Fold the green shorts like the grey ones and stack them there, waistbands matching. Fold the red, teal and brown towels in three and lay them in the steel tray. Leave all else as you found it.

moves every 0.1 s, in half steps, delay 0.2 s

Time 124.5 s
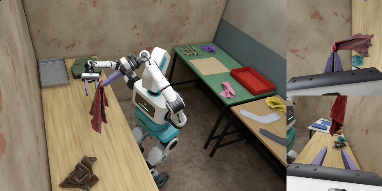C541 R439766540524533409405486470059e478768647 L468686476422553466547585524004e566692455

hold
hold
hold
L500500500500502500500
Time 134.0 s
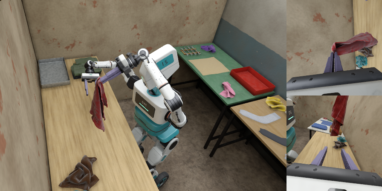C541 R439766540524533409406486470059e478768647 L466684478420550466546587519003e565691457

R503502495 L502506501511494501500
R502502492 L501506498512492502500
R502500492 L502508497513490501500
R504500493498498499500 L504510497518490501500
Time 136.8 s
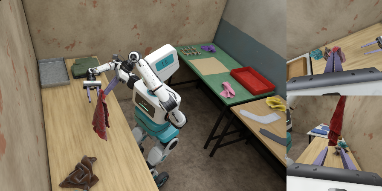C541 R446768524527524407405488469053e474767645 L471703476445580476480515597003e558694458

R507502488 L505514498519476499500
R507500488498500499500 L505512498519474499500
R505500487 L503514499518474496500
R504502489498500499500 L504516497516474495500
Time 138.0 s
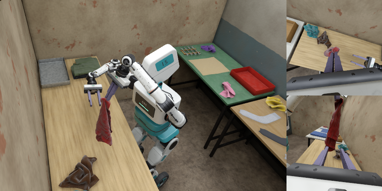C541 R450769516529519406405490469050e470765643 L474713475462591484428482567003e554696458

R504500493498498499500 L501510498508484498500
R503500495 L504508497507486499500
R501500494 L504506497505488498500e503498504
R503500495 L501504498504490497500
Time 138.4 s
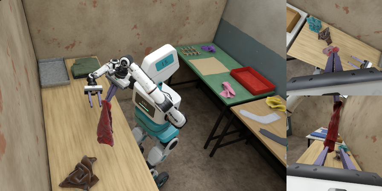C541 R451769514529517406406490469050e469764642 L475715475466593486419479554003e553696458

L499502502503492499500
hold
hold
hold
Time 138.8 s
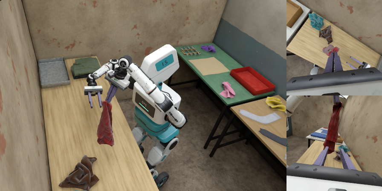C541 R451769513530517406406490468050e468764641 L475716474469594486415478548003e553696459

hold
hold
hold
hold
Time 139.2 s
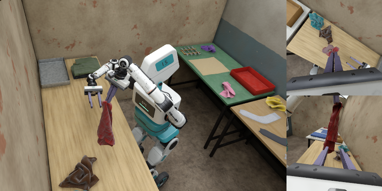C541 R451769513530517406406490468050e468764641 L475716474468594486414478547003e553696459

hold
hold
hold
hold
hold
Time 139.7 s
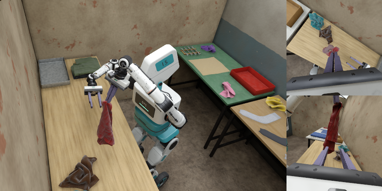C541 R451769513530517406406490468050e468764641 L475716474468594486414478547003e553696459

hold
hold
hold
hold
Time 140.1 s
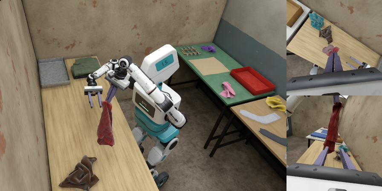C541 R451769513530517406406490468050e468764641 L475716474468594486414478547003e553696459

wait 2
L500500500502496501500
L500500500502494501500
L500500500502490501500
L500498500504486500500
L500498500506484501500
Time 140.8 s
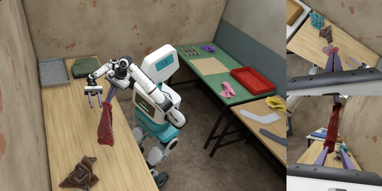C541 R451769513530517406406490468050e468764641 L475716474468594486413477544003e553696459

L500500500505480503500
L500500500505476503500
L500500500506474501500
L498500499508472502500
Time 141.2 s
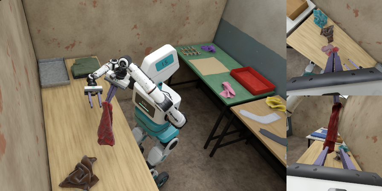C541 R451769513530517406406490468050e468764641 L475716474469594485408475531003e553696460

L498500499507472504500
L500498500507470504500
L500498500507470504500
L497500501507470504500e504494509
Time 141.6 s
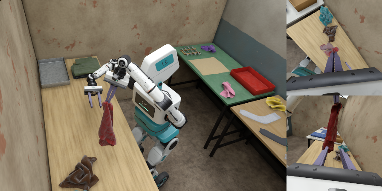C541 R451769513530517406406490468050e468764641 L475716474471594484405472509003e552696461

L497500501507470504500
L500500500507470504500
L500500500507470504500
L498500499507470504500
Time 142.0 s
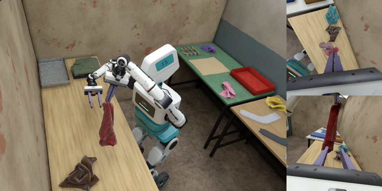C541 R451769513530517406406490468050e468764641 L475716474472594483406469486003e552695463

L498500499507470504500
L500500500507470504500
L500500500507472504500
L500498500507472504500
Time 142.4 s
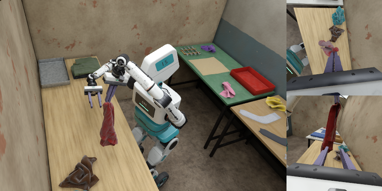C541 R451769513530517406406490468050e468764641 L475716474473595482413468463003e551695465

L498500499507472504500
L498500499504476505500
L501500498503480504500
L501498498503482502500
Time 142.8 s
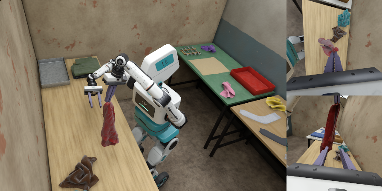C541 R451769513530517406406490468050e468764641 L474716474474595481424468444003e551695466

L500500500503484502500e501496510
L497500501503488502500
L499500502502494501500
hold
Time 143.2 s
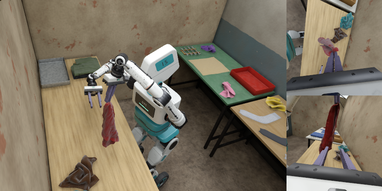C541 R451769513530517406406490468050e468764641 L474716474475595480432468434003e551694468

L500500500500498500500
hold
hold
hold
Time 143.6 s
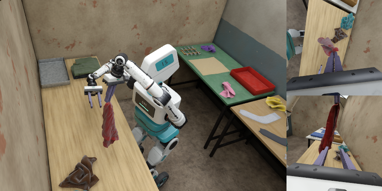C541 R451769513530517406406490468050e468764641 L474716474475595480434468432003e550694468

hold
hold
hold
hold
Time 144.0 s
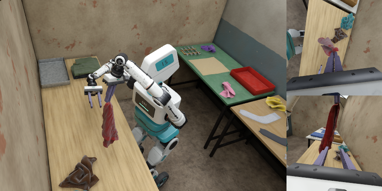C541 R451769513530517406406490468050e468764641 L474716474475595480434468432003e550694468

hold
hold
hold
hold
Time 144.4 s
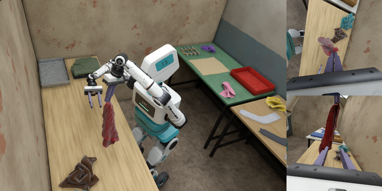C541 R451769513530517406406490468050e468764641 L474716474475595480434468432003e550694468

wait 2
R503500495499502497500
R508500490
R515502485501504498500
R518500480502504497503
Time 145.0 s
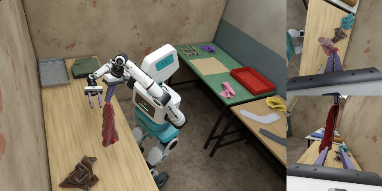C541 R452769512529516406405491469050e468764641 L474716474475595480434468432003e550694468

R521498475503506495500
R524500470503506495500
R527500467500506496500
R526502466500508496500
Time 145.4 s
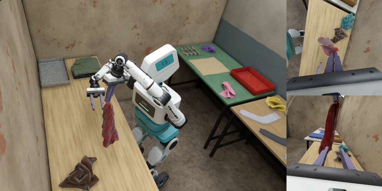C541 R456769507526517405404494473051e467763641 L474716474475595480434468432003e550694468

R524502465503508495500
R522502464502506497500
R520500463501506498500
R520502463501506498503
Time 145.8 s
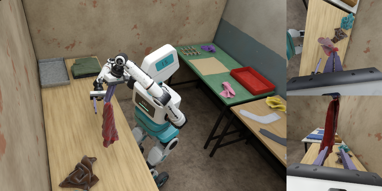C541 R461769499521518404403498478053e464761638 L474716474475595480434468432003e550694468

R519500462499504497500
R517502461501504498500
R513502459
R512500461500504500500e468462459 Le502500501
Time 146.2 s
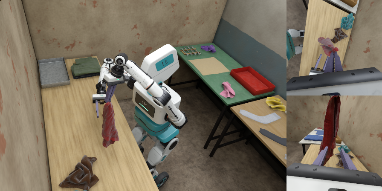C541 R465769492519518403402499481053e457758632 L474716474475595480434468432003e550694468

R506502469e477460467
R505500478e484474475 Le499500502
R505504482e487496479 L500500500e500498500
R503502481e486514481 Le500498496
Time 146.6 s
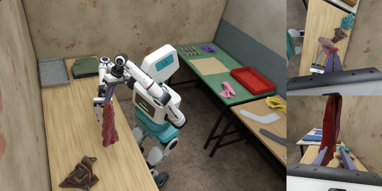C541 R468770483517518403401499483056e450751624 L474716474475595480434468432003e550695469

R501502478500504500500e482522479
R500502475500506500500e481522476
R502500476
R498500483
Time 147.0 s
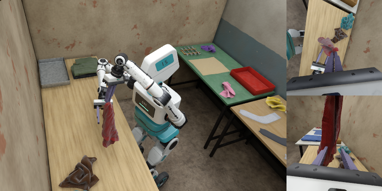C541 R469770479516518403401499484056e447752619 L474716474475595480434468432003e550694468

R498500492
R499500497
hold
hold
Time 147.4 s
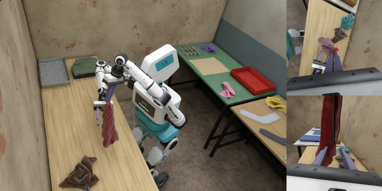C541 R469770475515518403401500485056e444754615 L474716474475595480434468432003e550694468

hold
hold
hold
R500500500500500500484
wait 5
R501500498499500502485
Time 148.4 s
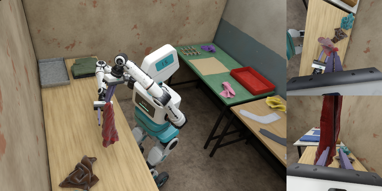C541 R469770475515518403401499485040e444754615 L474716474475595480434468432003e550695468

hold
hold
hold
R498500499500500500487
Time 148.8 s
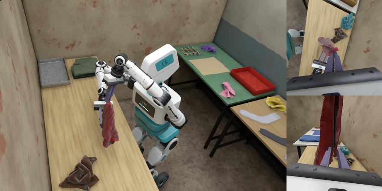C541 R469770475515518403401499485025e444755614 L474716474475595480434468432003e550695468

hold
hold
hold
hold
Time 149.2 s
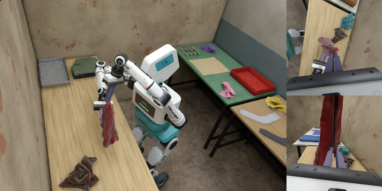C541 R469770475515518403401499485012e444755614 L474716474475595480434468432003e550695468

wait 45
R500500500500500500494
R500500500500500500494
R500500500500500500494
hold
hold
